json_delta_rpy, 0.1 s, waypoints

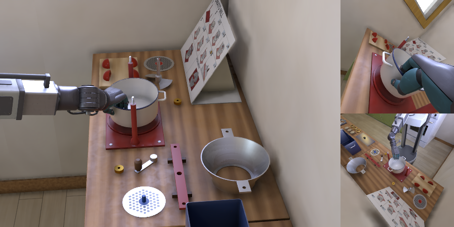R 665 236 90, 18 25 -95, 56 77 30, 0, tips 18 42 121, 20 57 121, 4 50 123, -12 49 118, -27 61 107. Base. Camera 546 -1264 1142, 17 80 -58, 98 -21 0

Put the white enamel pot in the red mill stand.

{"arm": {"position": {"x": 0.0, "y": 0.0, "z": -2.0}, "rotation": {"roll": 0.0, "pitch": -0.5, "yaw": -0.6}, "thumb": {"thumb_x": 3.7, "thumb_y": 46.0, "thumb_z": -37.5}, "index": {"index_x": -0.3, "index_y": -24.2, "index_z": -11.3}, "middle": {"middle_x": 2.0, "middle_y": -17.9, "middle_z": -11.9}, "ring": {"ring_x": 0.2, "ring_y": -3.5, "ring_z": -2.0}, "little": {"little_x": 0.0, "little_y": -0.2, "little_z": 0.0}}, "base": {"forward": -0.2, "left": 0.1, "turn_left": 0.0}}
